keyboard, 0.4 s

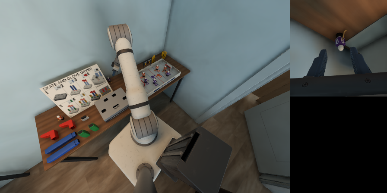R -306 681 706, -50 86 0, -5 -4 -100, 44. Base. Head -49 58. Camera 1584, 0 85 53, 100 0 0

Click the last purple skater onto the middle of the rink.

> a33 f24 s4 i2 q4 j1
